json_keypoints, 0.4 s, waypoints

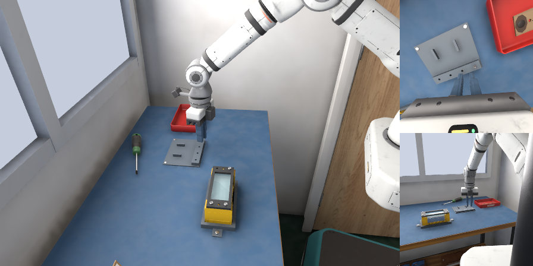R 666 138 851, -1 0 -100, -1 -100 0, 15. Camera 318 852 1371, 38 -76 -54, -90 -43 -3
{"arm": {"points": [667.0, 137.8, 970.9, 666.1, 155.0, 850.8, 665.8, 120.1, 850.9]}}

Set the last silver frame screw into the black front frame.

{"arm": {"points": [682.8, 115.5, 957.7, 678.6, 131.5, 837.5, 685.3, 97.3, 837.8]}}
